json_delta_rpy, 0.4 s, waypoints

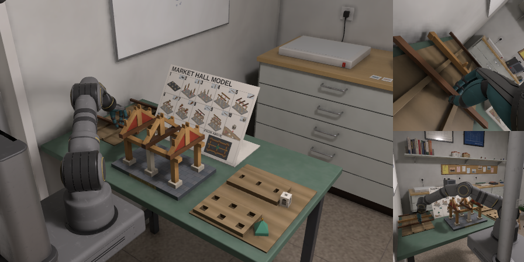R 530 407 26, 0 0 -100, 100 1 0, 9, tips 13 27 105, 18 49 106, 3 49 105. Base. Camera -443 -777 803, 69 54 -48, 62 -79 0

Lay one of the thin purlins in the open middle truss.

{"arm": {"position": {"x": -1.0, "y": 0.1, "z": 7.6}, "rotation": {"roll": 0.0, "pitch": 0.3, "yaw": -0.1}, "grip": 0.00, "thumb": {"thumb_x": 1.0, "thumb_y": 12.2, "thumb_z": -4.0}, "index": {"index_x": -1.0, "index_y": -8.0, "index_z": -3.0}, "middle": {"middle_x": 1.1, "middle_y": -1.8, "middle_z": -1.0}}, "base": {"forward": -0.1, "left": -0.2, "turn_left": 0.0}}
